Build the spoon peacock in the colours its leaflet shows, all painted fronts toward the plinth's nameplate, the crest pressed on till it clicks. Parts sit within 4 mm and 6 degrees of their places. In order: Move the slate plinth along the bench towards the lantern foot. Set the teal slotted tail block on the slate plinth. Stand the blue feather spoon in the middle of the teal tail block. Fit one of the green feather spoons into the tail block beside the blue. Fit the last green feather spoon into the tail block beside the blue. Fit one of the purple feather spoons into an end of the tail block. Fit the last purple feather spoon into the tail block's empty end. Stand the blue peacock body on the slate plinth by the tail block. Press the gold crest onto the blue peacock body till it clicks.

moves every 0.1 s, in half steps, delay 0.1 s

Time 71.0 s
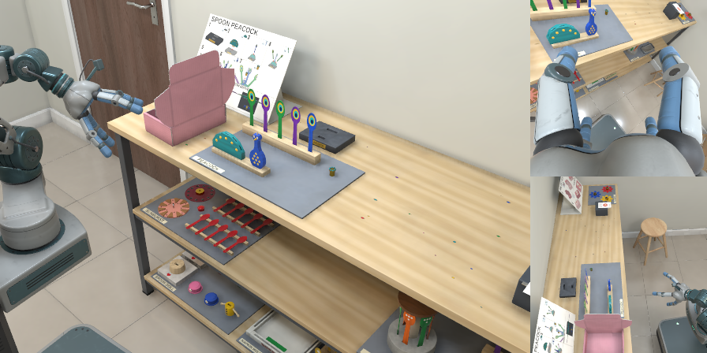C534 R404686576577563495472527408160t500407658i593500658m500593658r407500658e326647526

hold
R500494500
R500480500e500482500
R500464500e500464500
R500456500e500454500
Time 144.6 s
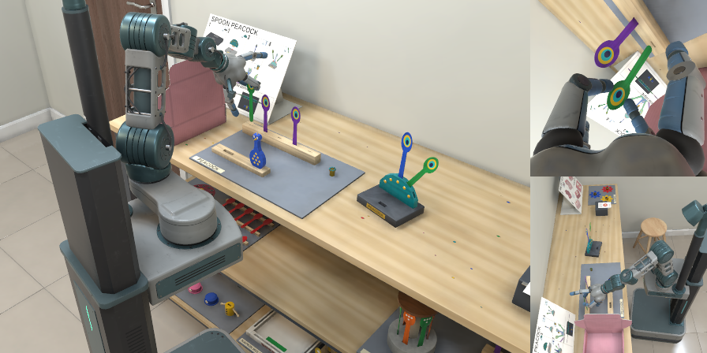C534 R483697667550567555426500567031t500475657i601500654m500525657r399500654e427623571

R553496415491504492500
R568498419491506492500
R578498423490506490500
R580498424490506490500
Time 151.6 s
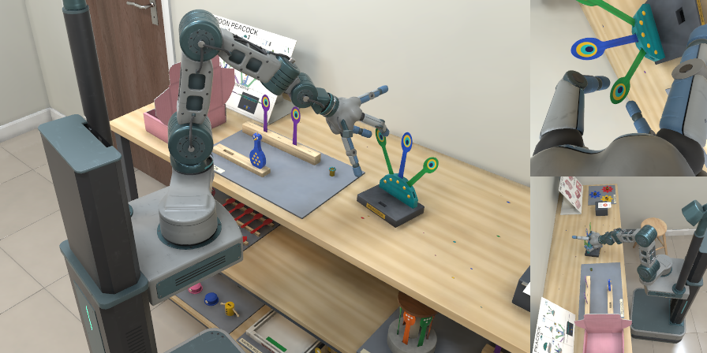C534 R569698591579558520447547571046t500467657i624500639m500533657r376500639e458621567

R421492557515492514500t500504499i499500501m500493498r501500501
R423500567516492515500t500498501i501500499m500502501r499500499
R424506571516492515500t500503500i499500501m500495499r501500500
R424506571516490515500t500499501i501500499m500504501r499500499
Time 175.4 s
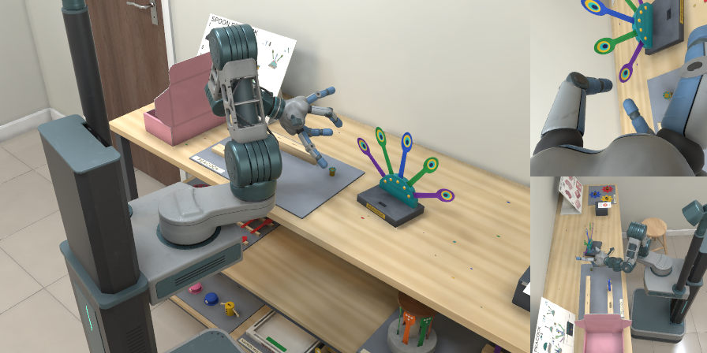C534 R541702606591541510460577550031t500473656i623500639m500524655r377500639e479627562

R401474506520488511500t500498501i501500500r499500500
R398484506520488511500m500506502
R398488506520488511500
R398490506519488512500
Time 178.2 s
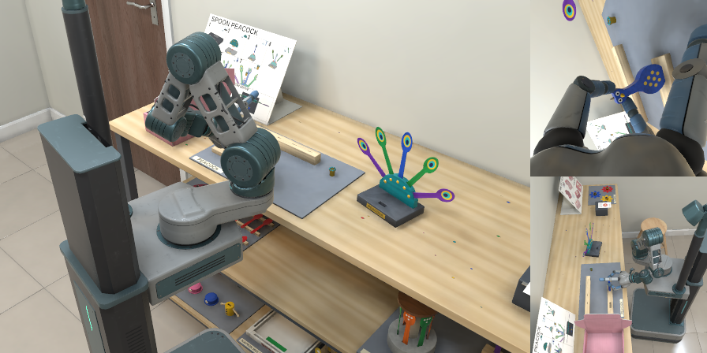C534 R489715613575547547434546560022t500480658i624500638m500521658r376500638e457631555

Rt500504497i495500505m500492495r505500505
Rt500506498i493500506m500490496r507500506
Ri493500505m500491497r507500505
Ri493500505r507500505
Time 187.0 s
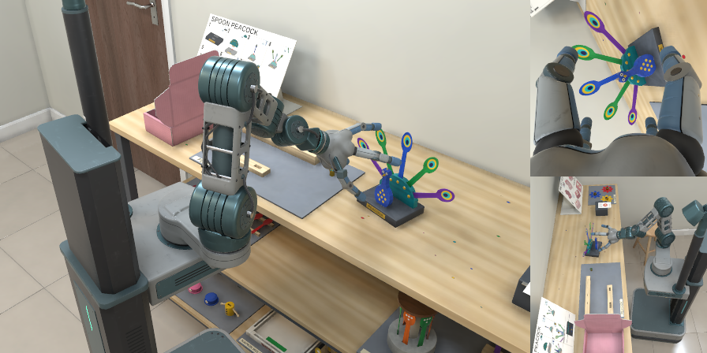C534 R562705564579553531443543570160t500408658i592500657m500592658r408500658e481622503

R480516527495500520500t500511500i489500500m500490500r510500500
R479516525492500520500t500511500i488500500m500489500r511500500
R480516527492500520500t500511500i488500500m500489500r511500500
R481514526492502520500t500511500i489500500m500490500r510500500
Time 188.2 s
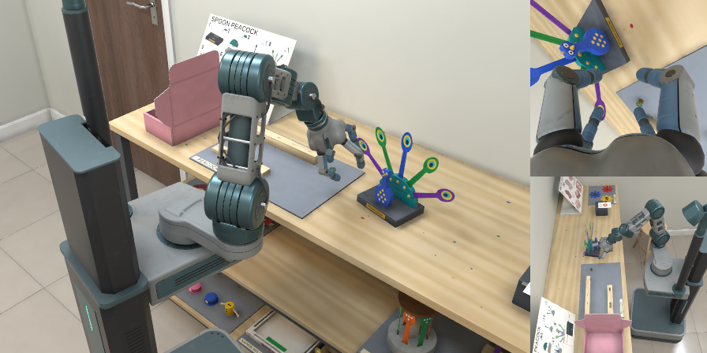C534 R550716581548585519430525567082t500453658i550500658m500554658r447500658e490623516

R491516536493500519500t500513500i487500500m500487500r513500500
R493516540495500520500t500513499i487500499m500487499r513500499
R494516538495502520500t500506499i488500499m500486499r514500499
R495516540494502521500t500505500i494500500m500487500r512500500
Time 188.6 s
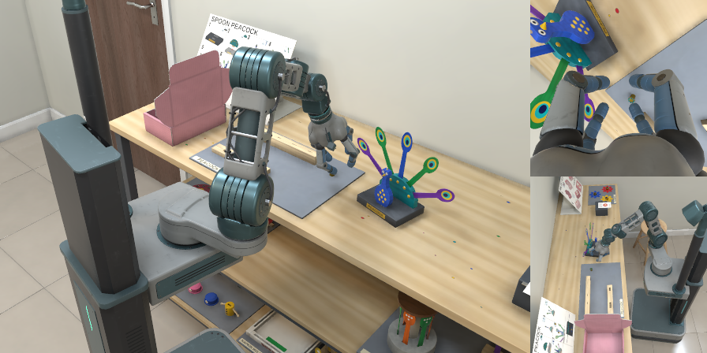C534 R548719589535592515427517566052t500469658i535500658m500540658r462500658e495625524

R497516541492500520500i496500500m500494500r505500500
R497518541493500519500i497500500m500495500r504500500
R497518541495502520500t500504499i493500498m500494498r506500498
R497516541495502520500t500500499i498500500m500497500r502500500e532530544
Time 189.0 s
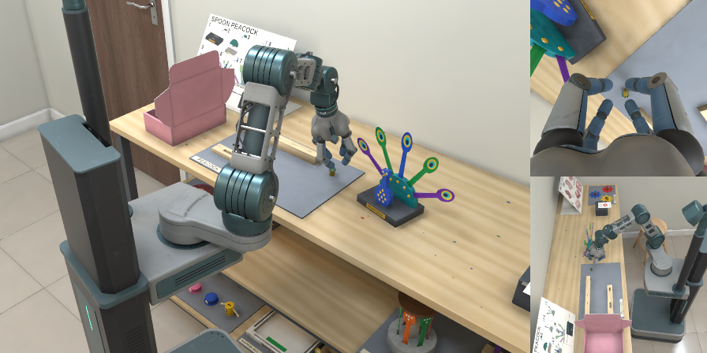C534 R547723597521597509426510566036t500473658i528500657m500529658r472500658e501629535

R498516540495500520500t500499500m500499500
R498516534495500517500i502500501
R498514531495500514500
R499508518497500509500
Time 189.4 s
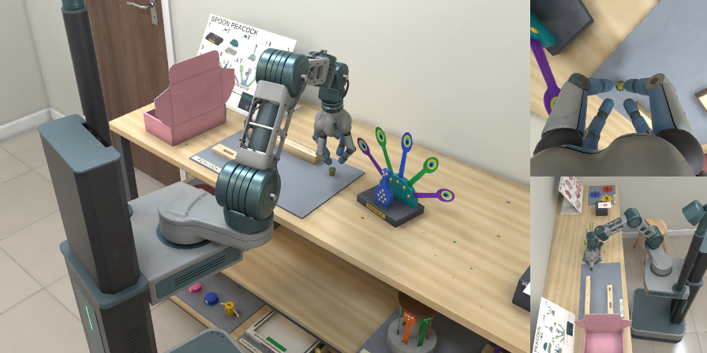C534 R546726605508600505425502567033t500474657i526500657m500526657r474500657e508635544

R500502506
hold
hold
R500520503
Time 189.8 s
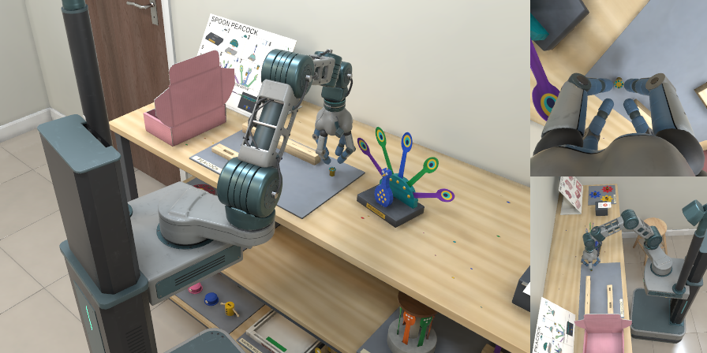C534 R545727608504600504425500567033t500473657i526500657m500526657r474500658e510636547

R500540503
R502550504
R501544501
R500536500
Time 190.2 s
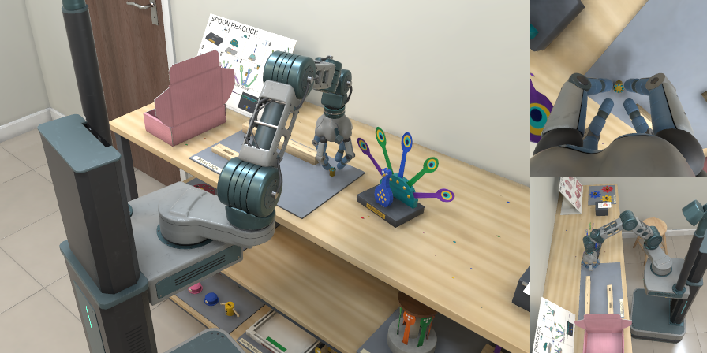C534 R546734609504600503425500567033t500473657i526500657m500526657r474500658e511639549

R500528500
R501516501
hold
hold
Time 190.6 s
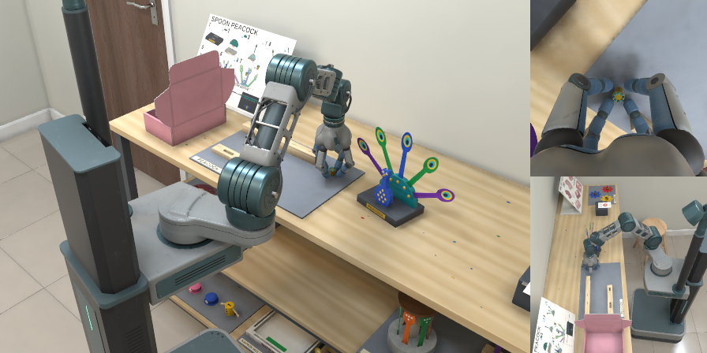C534 R546740609504600503425500567033t500473657i526500657m500526657r474500658e512641551

hold
Rt500505500i495500500m500495500r505500500
hold
Rt500505500m500495500r505500500
Rt500505500i495500500m500495500r505500500
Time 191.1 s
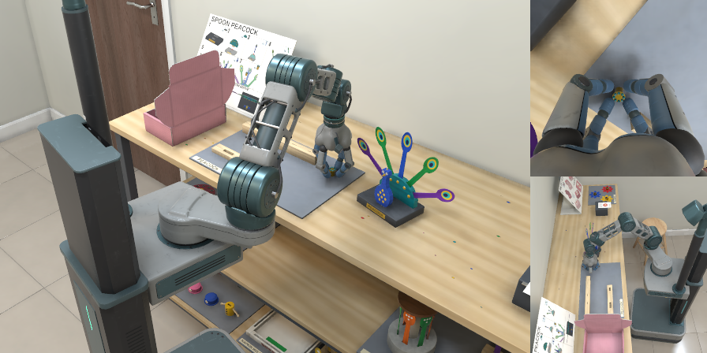C534 R546740609504600504425500567027t500477657i523500657m500523657r477500658e512641551

Rt500505500i495500500m500495500r505500500
Rt500505500i495500500m500495500r505500500
Rt500505500i495500500m500495500r506500500
Rt500506497i491500495m500490495r510500495
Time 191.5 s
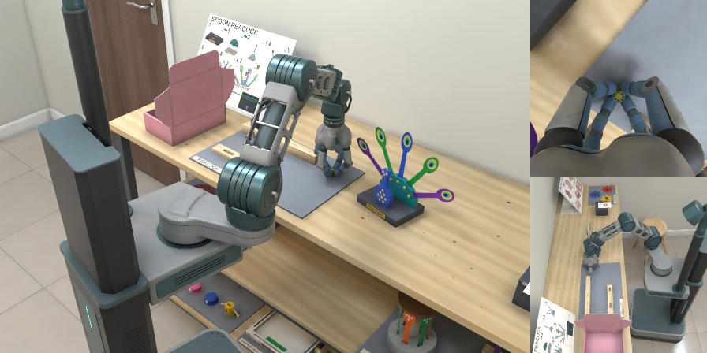C534 R546740609504600504425500567018t500482658i519500658m500519658r482500658e512641551

Rt500517489i474500483m500473483r527500483
Rt500527481i460500469m500460468r540500468
Rt500529480i458500466m500458465r542500465
Rt500527481
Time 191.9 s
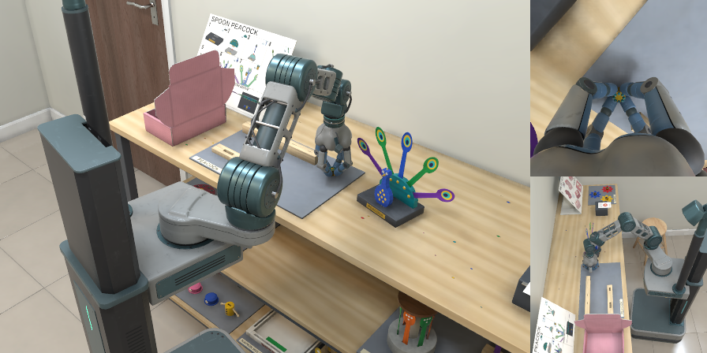C534 R546740609504600504425500567012t500484656i517500657m500516657r485500657e512641551

Rr540500466
hold
Rr540500467
R500486500
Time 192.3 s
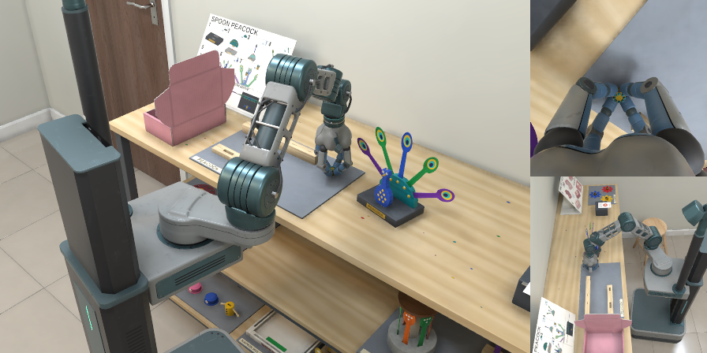C534 R546740609504600504425500567012t500485656i516500657m500516657r485500656e512641551

R500462500
R500436492500504500500
R502418477500510500500
R506420456501520501500
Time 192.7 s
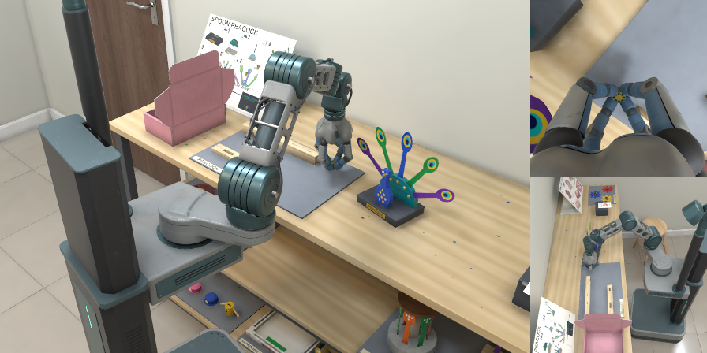C534 R546733608504600504426500567012t500485656i516500657m500516657r485500656e511638549

R508436433500530503500
R515450423499536501500
R523454429499536501500
R532454437499536501500
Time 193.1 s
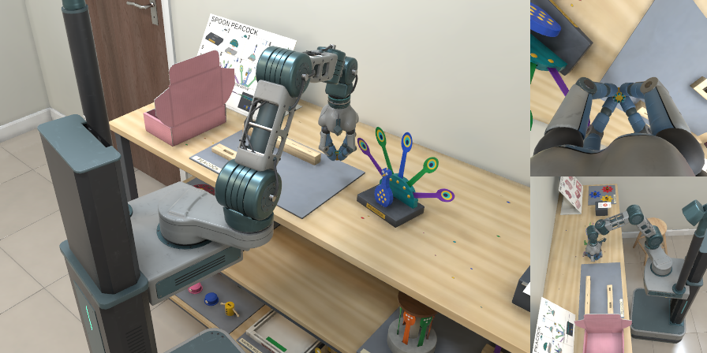C534 R548719596504600504441500580012t500485656i516500657m500516657r485500656e507631536

R538454440500538503500
R541452442500538503500
R541452442499538501500e505500472
R542454446499536501500
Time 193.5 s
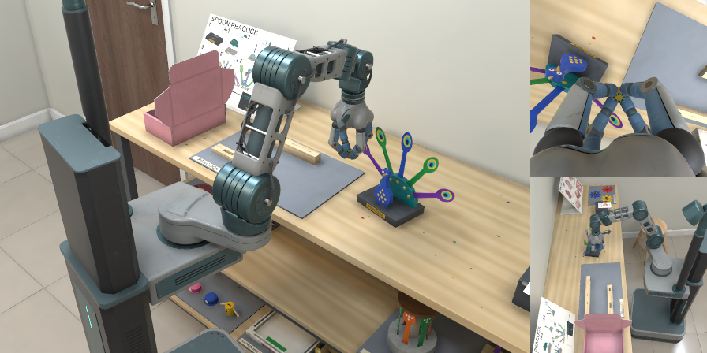C534 R555709583504600503465498594012t500485656i516500657m500516657r485500656e507628528

R542454446499536501500t500526483i458500466m501459465
R550454453499536501500
R557454460499538501500
R560464469499536501500
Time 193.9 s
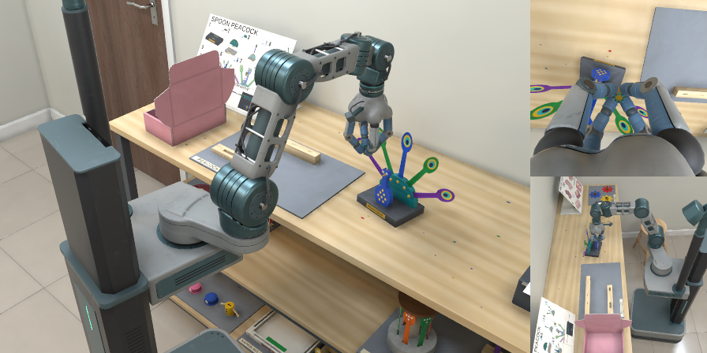C534 R565698571503600502491499600012t500485656i516500657m500516657r485500656e508628523

R557480477500530500500
R541504486500520500500
R520526494500510500500
R504530498
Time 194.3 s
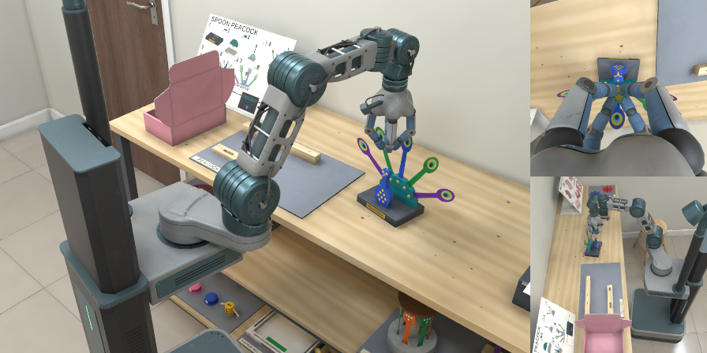C534 R576694566502600501513499599012t500485656i516500657m500516657r485500656e515630525

hold
hold
Ri458500465m501459465
Rm501459465
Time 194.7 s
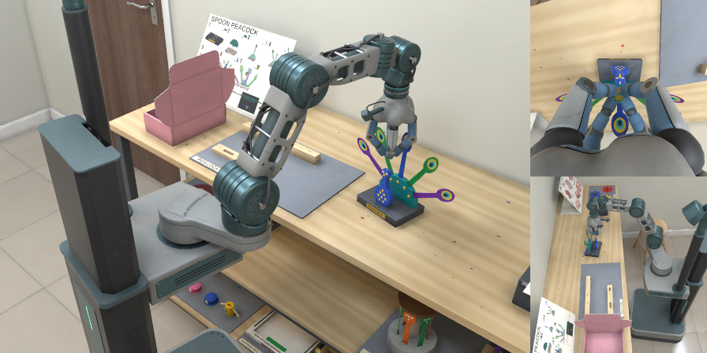C534 R576698566503600501514499599012t500485656i516500657m500516657r485500656e515630525

R500510503m501459465
R500528503m501459465
R500538503m501459465
R500536503m501459465
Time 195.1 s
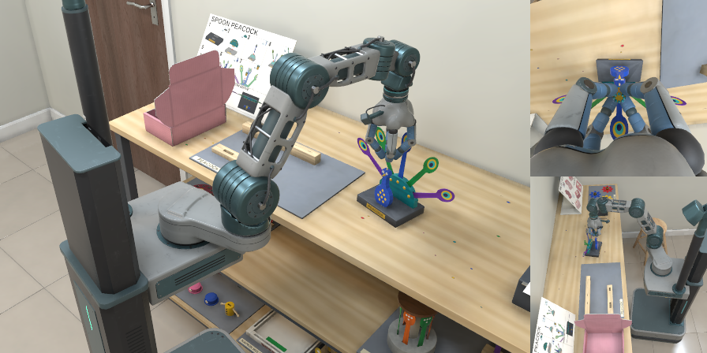C534 R576701566503600501514499599012t500485656i516500657m500516657r485500656e515630525

R501524501m502459465
Rm502459464
Rm502459464
Rm502459465
